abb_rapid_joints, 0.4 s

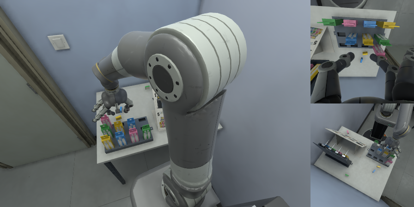R joints -13 6 5 119 -17 56 -79, 495 131 248, 11 2 -99, 12 99 3, 45, tips 0 -35 176, 30 123 159, 0 33 178, -30 124 157. Torso joints 753. Base. Head -23 49. Camera 12 126 819, 60 -26 -75, -39 -92 0
MoveAbsJ [-12.9,6.0,4.6,119.4,-16.9,56.3,-79.3], vmax, fine, tool0;
g_MoveTo 44.7;
Set_thumb [0.0,-35.0,176.1];
Set_index [30.3,122.6,158.9];
Set_middle [0.0,33.1,178.3];
Set_ring [-30.3,124.2,157.3];
Set_torso [752.7];
Set_base [0.0,0.0,0.0];
Set_head [-23.2,48.9];

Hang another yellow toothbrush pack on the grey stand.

MoveAbsJ [-15.1,8.1,6.2,120.5,-16.4,52.4,-74.0], vmax, fine, tool0;
g_MoveTo 44.8;
Set_thumb [0.0,-35.0,176.0];
Set_index [30.3,125.2,156.4];
Set_middle [0.0,33.2,178.3];
Set_ring [-30.3,124.5,157.0];
Set_head [-23.0,49.0];
